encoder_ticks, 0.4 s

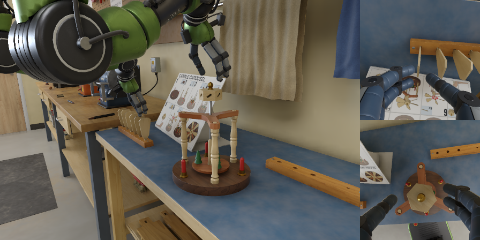R joints -5 -7 126 34 -82 107, 501 -133 310, 42 -4 -91, -23 -97 -6, 72, tips 0 -45 146, 12 44 147, -12 44 146. L joints -5 -4 96 -41 -71 -85, 530 249 146, 34 -5 -94, 23 97 3, 17, tips 0 18 146, 12 -17 146, -12 -17 146. Torso joints 831. Base. Camera -71 -590 361, 68 69 -24, 71 -70 -3
1989,1970,3479,2430,1115,3265,72,0,-45,146,12,44,147,-12,44,146,1997,2006,3145,1587,1241,1078,17,0,18,146,12,-17,146,-12,-17,146,831,0,0,2048

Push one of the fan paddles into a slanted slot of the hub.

1989,2077,3419,2411,993,3503,73,0,-46,146,12,44,147,-12,45,146,1997,2005,3146,1587,1241,1078,18,0,18,146,12,-17,147,-12,-17,147,831,0,0,2048
